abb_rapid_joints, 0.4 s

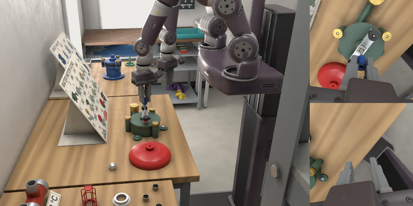R joints -16 6 44 122 -2 7 61, 285 -125 993, 0 0 -100, -69 -73 0, 34. L joints -18 25 28 101 -1 26 -48, 407 77 1008, 0 1 -100, -92 -39 0, 18. Torso joints 826. Base. Camera 487 1242 1545, -9 -90 -43, -99 11 -1
T_ROB_R: MoveAbsJ [-16.1,6.5,44.3,121.7,-1.9,7.3,61.3], vmax, fine, tool0;
T_ROB_R: g_MoveTo 34.4;
T_ROB_L: MoveAbsJ [-18.0,25.0,28.5,100.7,-0.8,25.9,-48.2], vmax, fine, tool0;
T_ROB_L: g_MoveTo 17.7;
Set_torso [826.2];
Set_base [0.0,0.0,0.0];

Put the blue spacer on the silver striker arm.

T_ROB_R: MoveAbsJ [-16.1,6.5,44.4,121.7,-1.9,7.2,61.4], vmax, fine, tool0;
T_ROB_L: MoveAbsJ [-18.1,30.2,31.1,98.3,-1.1,20.2,-47.8], vmax, fine, tool0;
T_ROB_L: g_MoveTo 0.4;
Set_base [0.2,0.1,0.0];
